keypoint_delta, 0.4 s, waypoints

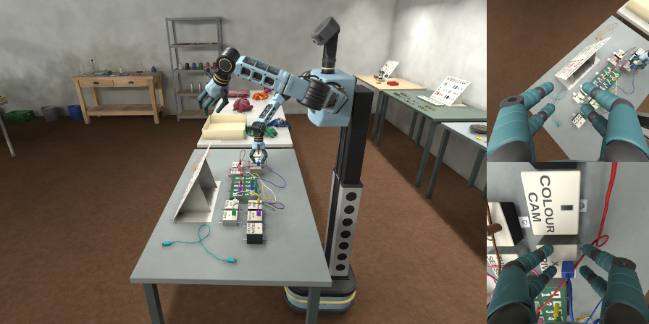R 80 802 1717, -1 100 -10, 100 0 -5, 40, tips 19 -28 131, 19 28 131, -19 26 131, -19 -26 131. L -135 293 1116, -38 83 41, 74 0 68, 40, tips 19 28 131, 19 -28 131, -19 -28 131, -19 28 131. Base. Camera 888, -1 43 90, 100 2 0

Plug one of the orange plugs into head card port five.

R500476499500500501500500501t500500500i500500500m500502500r500497501 L500500500497500497504500503t500500500m500500500r500500500 B500500500
